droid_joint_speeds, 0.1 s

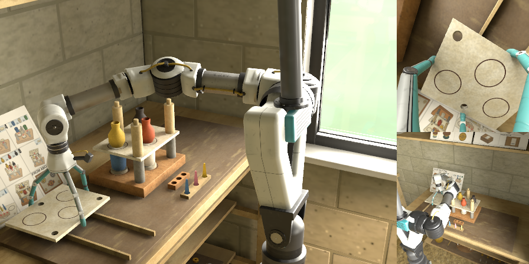R joints 101 -8 -115 44 -71 80 139, 635 138 35, 0 -8 -100, 1 100 -8, 175, tips 0 -79 203, 100 58 185, -99 58 186. Torso joints 289. Base. Camera -350 1142 887, 43 -80 -41, -88 -47 -2

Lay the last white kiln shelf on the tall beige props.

[0.01, 0.09, 0.03, 0.14, -0.01, -0.08, 0.05, 0.00, 0.000, -0.010, 0.000, 0.000, 0.000, 0.000, 0.000, 0.000, 0.000, 0.000, 0.000, 0.000, 0.00]
